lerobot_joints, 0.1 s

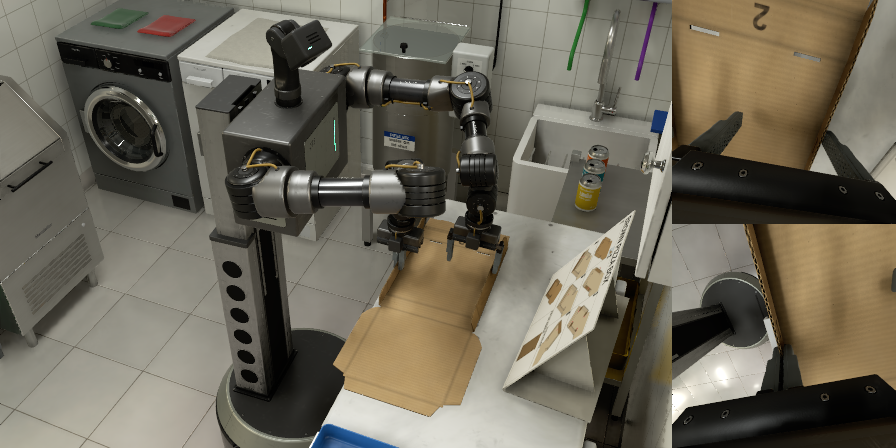R joints 100 -3 -113 122 -64 -3 -55, 343 -21 29, -2 1 -100, 100 -5 -2, 2. L joints 98 1 -111 83 -70 12 80, 526 30 46, -3 0 -100, 100 -5 -3, 110. Torso joints 727. Base. Camera 748 -1412 1290, -30 73 -61, 93 36 -3
{"right_j1.pos": 99.6, "right_j2.pos": -2.8, "right_j3.pos": -112.9, "right_j4.pos": 122.1, "right_j5.pos": -64.1, "right_j6.pos": -3.3, "right_j7.pos": -55.0, "right_grip.pos": 2, "left_j1.pos": 97.9, "left_j2.pos": 0.9, "left_j3.pos": -111.3, "left_j4.pos": 83.3, "left_j5.pos": -70.1, "left_j6.pos": 12.1, "left_j7.pos": 79.8, "left_grip.pos": 100, "t1.pos": 727.4, "forward.pos": 0.0, "left.pos": 0.0, "turn_left.pos": 0.0}

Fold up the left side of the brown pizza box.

{"right_j1.pos": 99.7, "right_j2.pos": -3.0, "right_j3.pos": -113.2, "right_j4.pos": 121.4, "right_j5.pos": -64.4, "right_j6.pos": -3.6, "right_j7.pos": -55.0, "right_grip.pos": 0, "left_j1.pos": 96.8, "left_j2.pos": 1.1, "left_j3.pos": -111.2, "left_j4.pos": 84.5, "left_j5.pos": -70.0, "left_j6.pos": 11.8, "left_j7.pos": 80.6, "left_grip.pos": 99, "t1.pos": 727.1, "forward.pos": 0.0, "left.pos": 0.0, "turn_left.pos": 0.0}
